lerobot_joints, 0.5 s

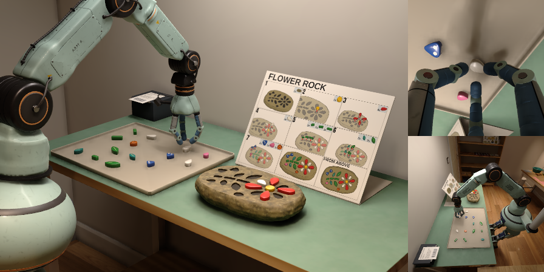R joints 0 40 87 0 44 5, 546 1 48, 0 0 -100, 100 -10 0, 26, tips 0 -21 147, 18 10 146, -18 11 147. Torso joints 260. Base. Camera -817 -1281 753, 70 62 -35, 66 -75 0
{"j1.pos": 0.0, "j2.pos": 40.3, "j3.pos": 86.7, "j4.pos": 0.2, "j5.pos": 44.4, "j6.pos": 5.3, "grip.pos": 18, "thumb_x.pos": 0.0, "thumb_y.pos": -20.9, "thumb_z.pos": 147.0, "index_x.pos": 18.2, "index_y.pos": 10.2, "index_z.pos": 146.4, "middle_x.pos": -18.4, "middle_y.pos": 10.6, "middle_z.pos": 146.5, "t1.pos": 259.7, "forward.pos": 0.0, "left.pos": 0.0, "turn_left.pos": 0.0}

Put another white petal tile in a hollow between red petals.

{"j1.pos": 0.0, "j2.pos": 42.8, "j3.pos": 86.5, "j4.pos": 0.2, "j5.pos": 42.1, "j6.pos": 6.7, "grip.pos": 21, "thumb_x.pos": 0.0, "thumb_y.pos": -22.9, "thumb_z.pos": 146.0, "index_x.pos": 19.2, "index_y.pos": 11.2, "index_z.pos": 146.4, "middle_x.pos": -18.6, "middle_y.pos": 10.8, "middle_z.pos": 147.0, "t1.pos": 259.7, "forward.pos": 0.0, "left.pos": -0.2, "turn_left.pos": 0.0}
